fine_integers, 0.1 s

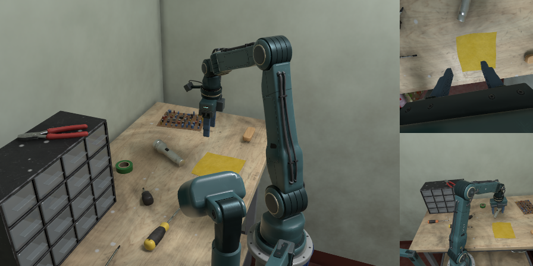R 304 -280 183, 3 -3 -100, 6 -100 3, 60. Camera -58 804 804, 30 -82 -49, -94 -35 1
30424,-27988,18333,31122,941,467,5953

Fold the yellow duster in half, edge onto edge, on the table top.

27735,-31384,15971,31338,-286,92,5653
